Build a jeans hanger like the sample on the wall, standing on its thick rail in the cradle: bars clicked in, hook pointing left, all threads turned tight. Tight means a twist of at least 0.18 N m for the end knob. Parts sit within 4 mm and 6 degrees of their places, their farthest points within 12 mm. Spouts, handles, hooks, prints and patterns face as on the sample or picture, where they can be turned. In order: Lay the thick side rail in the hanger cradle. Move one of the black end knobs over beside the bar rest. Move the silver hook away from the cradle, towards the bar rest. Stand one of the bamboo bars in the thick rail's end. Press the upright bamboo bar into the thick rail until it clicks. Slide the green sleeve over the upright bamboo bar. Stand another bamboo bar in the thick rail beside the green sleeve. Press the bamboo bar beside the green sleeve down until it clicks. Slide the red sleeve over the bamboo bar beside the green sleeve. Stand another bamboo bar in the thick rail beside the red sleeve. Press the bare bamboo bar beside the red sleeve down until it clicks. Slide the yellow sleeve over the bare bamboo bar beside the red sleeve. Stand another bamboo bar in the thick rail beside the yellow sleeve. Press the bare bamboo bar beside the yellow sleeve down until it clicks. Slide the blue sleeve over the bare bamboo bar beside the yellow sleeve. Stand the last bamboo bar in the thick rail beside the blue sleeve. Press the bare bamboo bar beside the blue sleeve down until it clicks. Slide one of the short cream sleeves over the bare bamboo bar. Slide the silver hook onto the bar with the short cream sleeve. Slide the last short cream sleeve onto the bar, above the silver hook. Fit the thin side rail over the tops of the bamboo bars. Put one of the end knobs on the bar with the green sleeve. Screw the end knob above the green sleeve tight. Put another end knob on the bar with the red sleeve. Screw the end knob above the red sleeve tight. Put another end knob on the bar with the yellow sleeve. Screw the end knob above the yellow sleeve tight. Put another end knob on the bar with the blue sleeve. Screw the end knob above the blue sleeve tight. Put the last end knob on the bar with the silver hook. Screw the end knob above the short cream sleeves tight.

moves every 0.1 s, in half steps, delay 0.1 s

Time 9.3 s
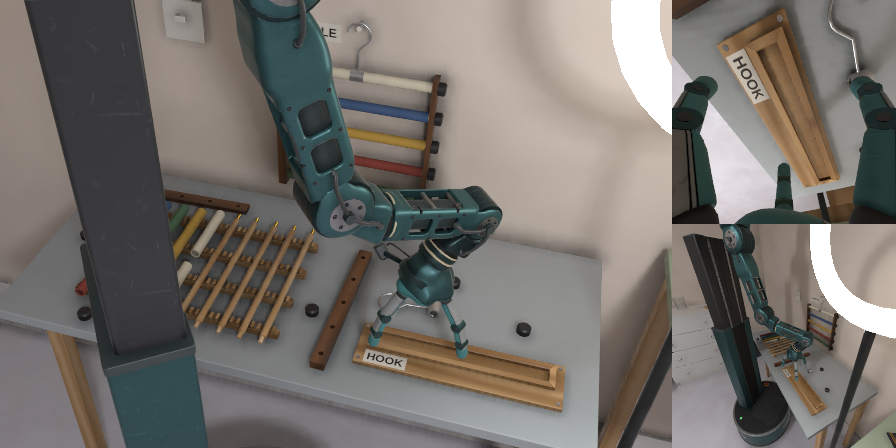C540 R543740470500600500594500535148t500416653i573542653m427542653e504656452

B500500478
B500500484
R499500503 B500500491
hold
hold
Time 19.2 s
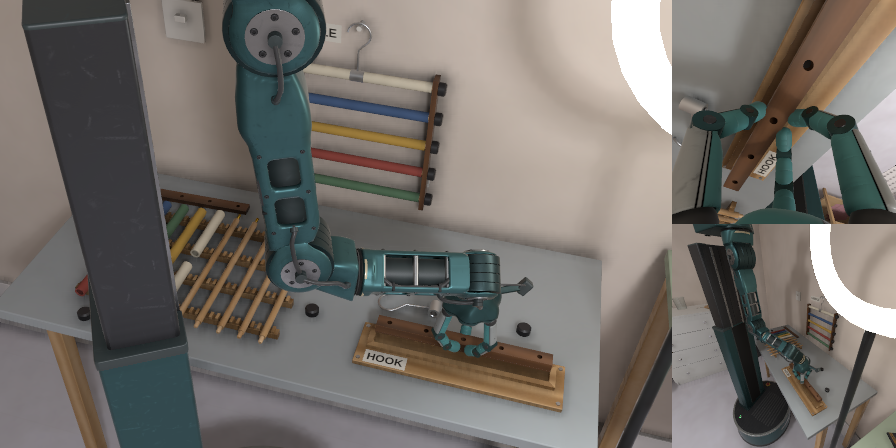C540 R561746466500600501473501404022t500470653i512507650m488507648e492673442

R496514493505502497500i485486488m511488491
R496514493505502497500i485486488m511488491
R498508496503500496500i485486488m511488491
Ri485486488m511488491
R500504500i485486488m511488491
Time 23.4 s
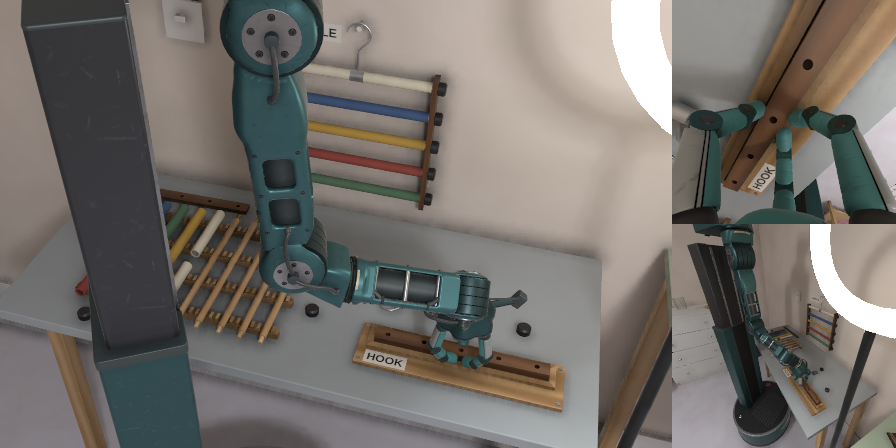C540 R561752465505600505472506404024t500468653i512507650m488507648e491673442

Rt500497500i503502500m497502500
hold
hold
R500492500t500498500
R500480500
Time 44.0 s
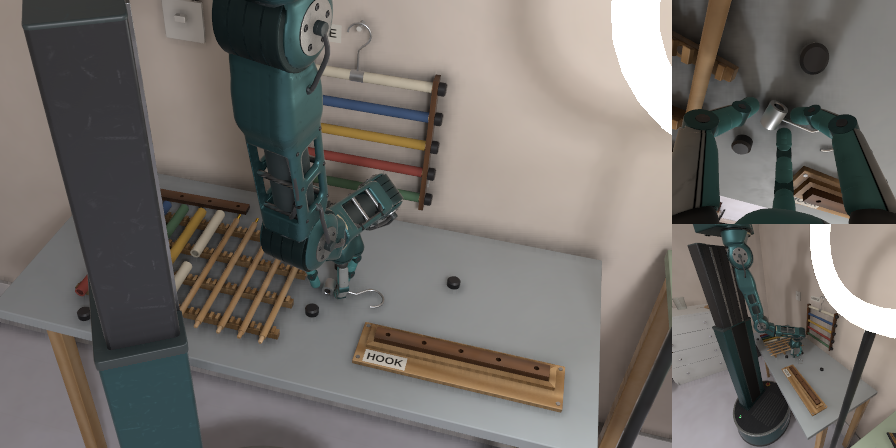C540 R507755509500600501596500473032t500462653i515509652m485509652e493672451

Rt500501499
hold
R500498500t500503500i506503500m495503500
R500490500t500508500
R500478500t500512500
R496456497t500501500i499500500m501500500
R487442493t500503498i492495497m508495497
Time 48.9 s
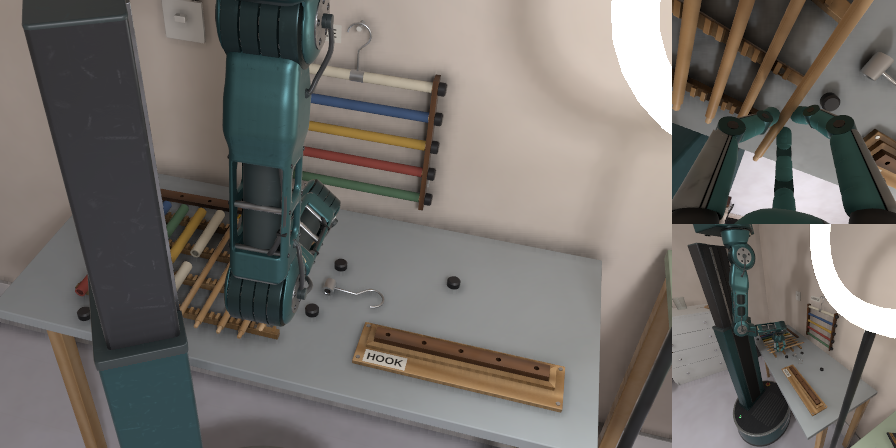C540 R482741491500600502596500473016t500486655i515509654m485508653e481671423

R590444511511508490500
R602454511513510489500
R610464510514510488500
R614470505518510487500
R614472496521512483500
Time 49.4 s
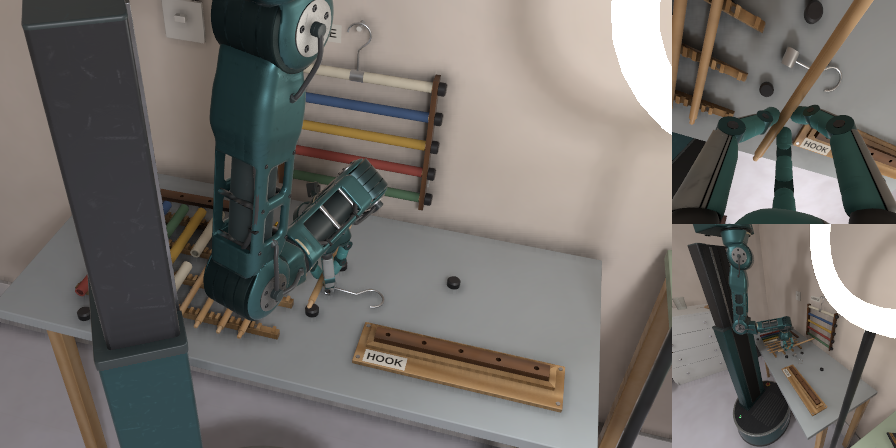C540 R508730494509599513593496464016t500486655i515509654m485508653e476672429

R614472490522514482500
R613474484526516480500
R610476478527516478500
R603478473528516475500
R595480470528516475500
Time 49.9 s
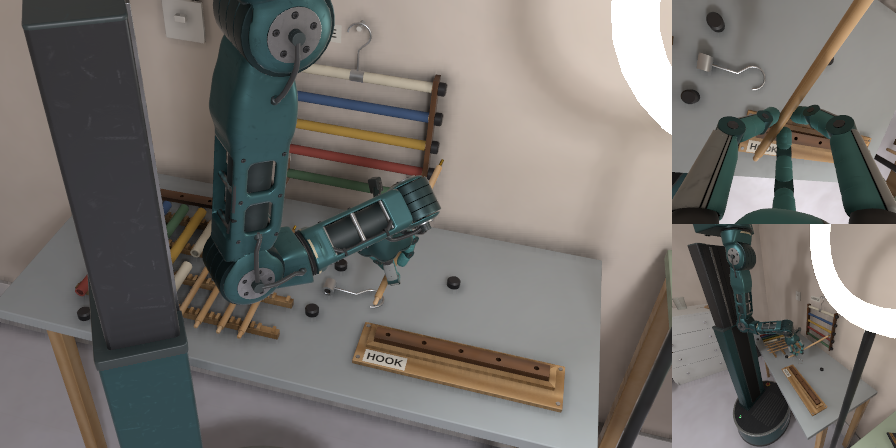C540 R536723490528590533587491451016t500486655i515509654m485508653e474672437

R584480467528518475500
R577480466527518473500
R567482464527518473500
R563484464527518473500
R558482464525518474500
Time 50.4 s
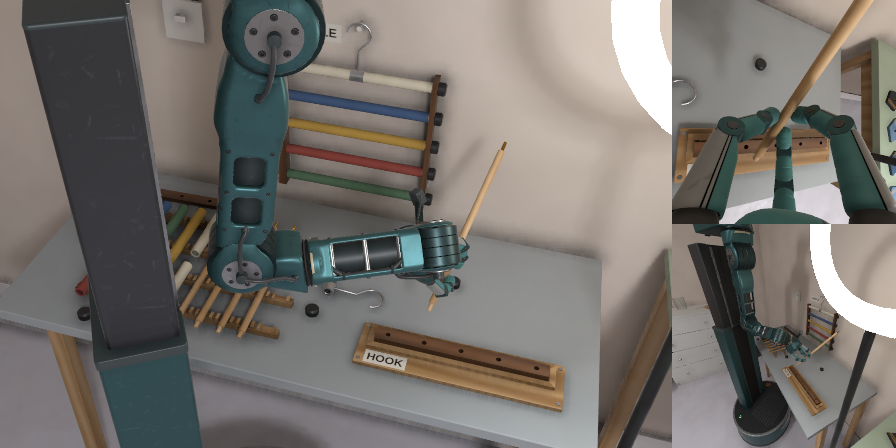C540 R556718482552571547575487436016t500486655i515509654m485508653e474672442

R558482464525518474500
R555484463525518474500
R554484464527518473500
R551484463525518474500
R551482463525518474500
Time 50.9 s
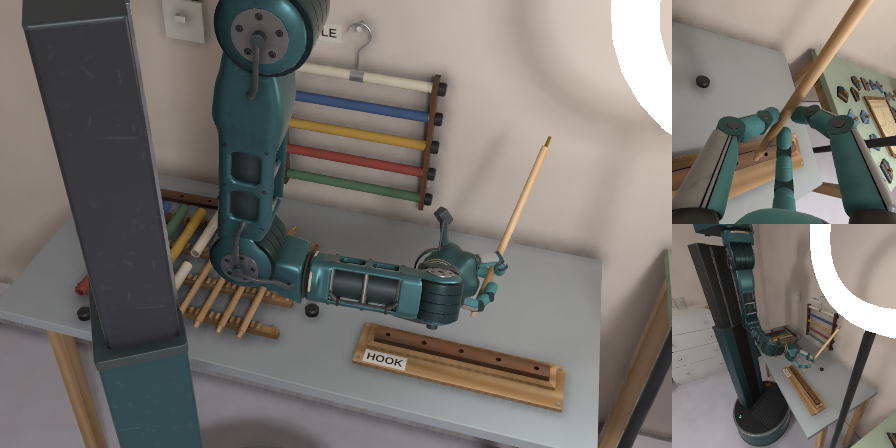C540 R571713472573545551561488422016t500486655i515509654m485508653e477673444

R551482463525518474500
R551484463525518474500
R549484464525518474500
R549482464525518474500
R544484467524518477500
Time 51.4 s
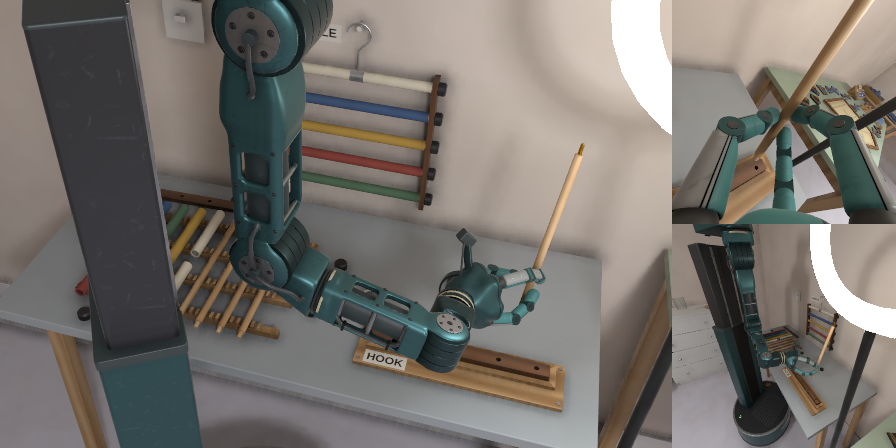C540 R583708464587518546548494412016t500486655i515509654m485508653e483673443

R537486470519516479500
R526490480513510487500
R516494487507506492500
R508496494504504496500
hold
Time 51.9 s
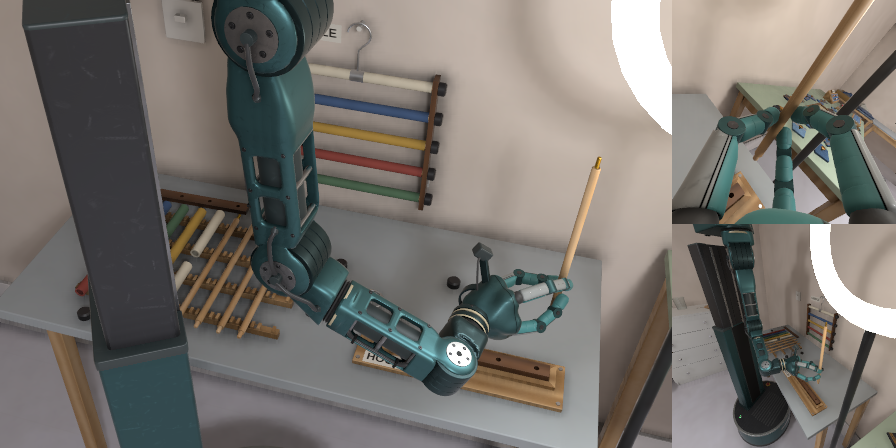C540 R591705458592500538538500408016t500486655i515509654m485508653e490673441

R499500503500500500500
R499500503
hold
R500510500e500510500
R500526500e500526500
R500542500e502540499
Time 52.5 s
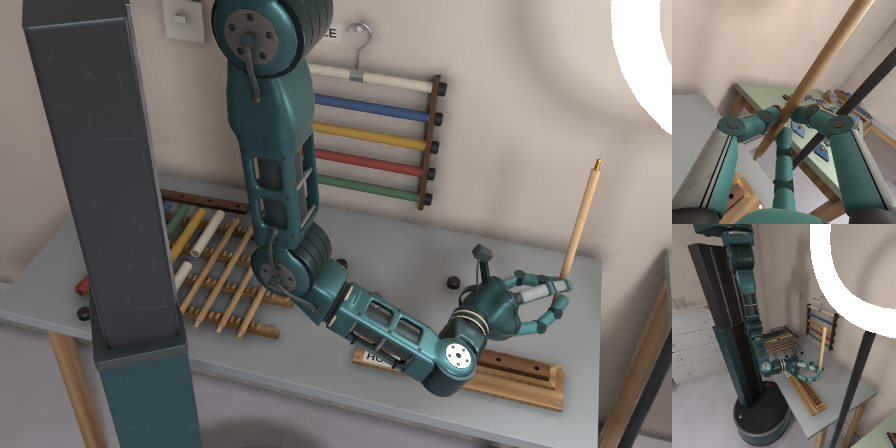C540 R591706458593500538538501407016t500486655i515509654m485508653e490674441

R500552500e505544497
R500552500e505544497
R500548500e504544498
R500544500e502544499
R500542500e500544500
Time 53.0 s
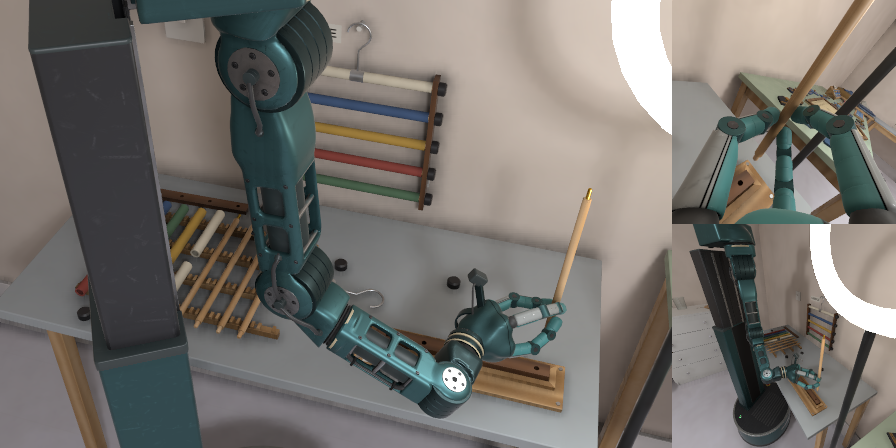C540 R591719458593500538538501407016t500486655i515509654m485508653e491684440

R500534500e496544502
R500522500e493538504
hold
hold
hold
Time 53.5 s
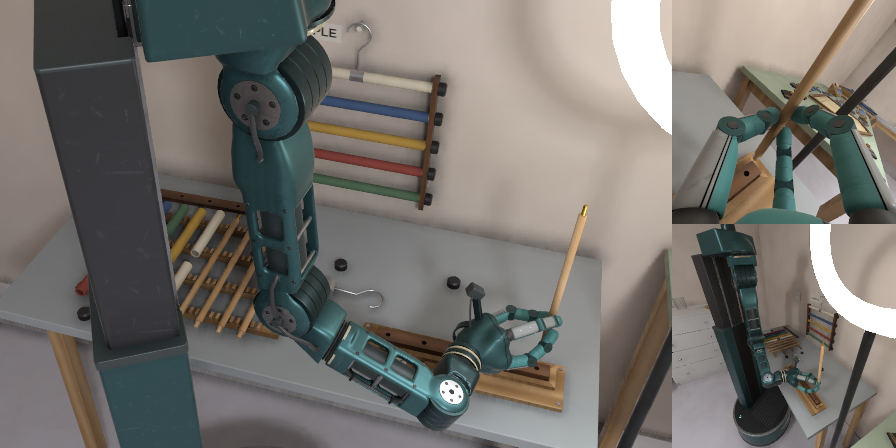C540 R591725458593500538538500407016t500486655i515509654m485508653e490694441

hold
hold
R500506500500502500500
R498514501500504500500
R498524501500506500500
R498532501500508500500
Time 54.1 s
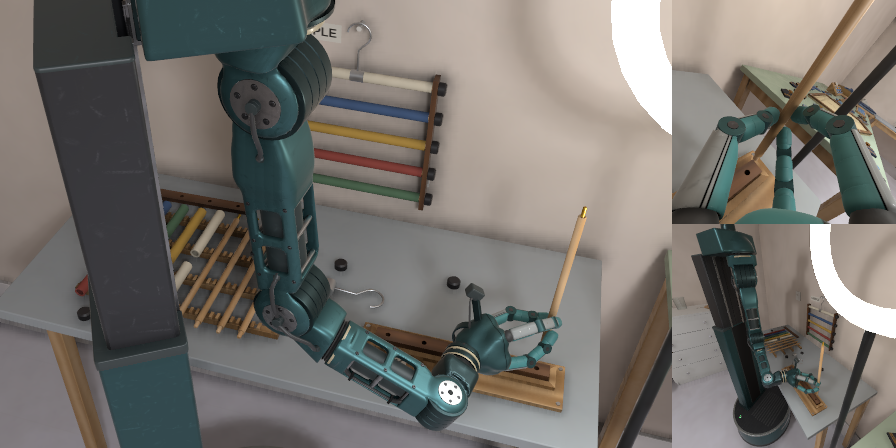C540 R591726458593500537537500407016t500486655i515509654m485508653e490693441

R498528501500508500500
R500520500498506501500
R500510500
hold
hold
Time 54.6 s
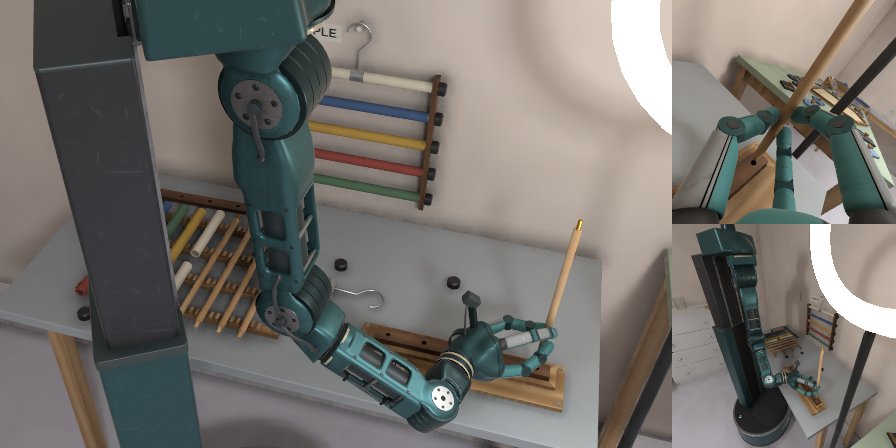C540 R591732458595500532532500405016t500486655i515509654m485508653e491693440

hold
R500502500
R499506498502500499500
R499510498
R500512500
R500512500
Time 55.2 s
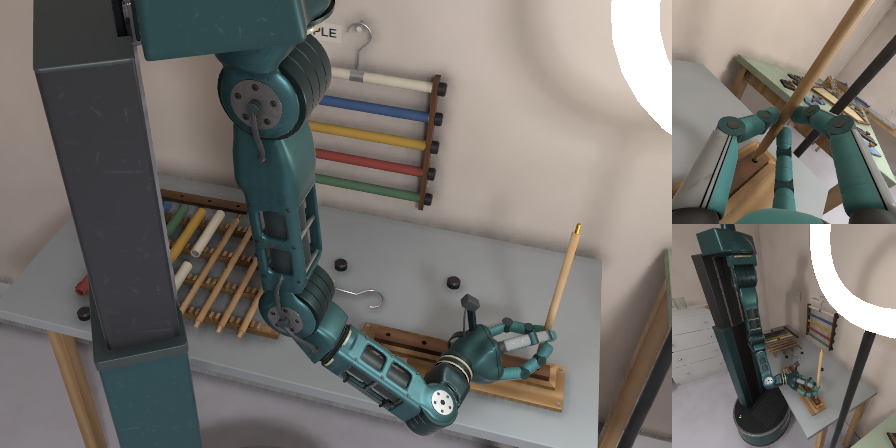C540 R591733458595500532532501405016t500486655i515509654m485508653e492693440

R500510500
R500508500
hold
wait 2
R500502500t500508497i499500500m501500500
R500506500t500500501
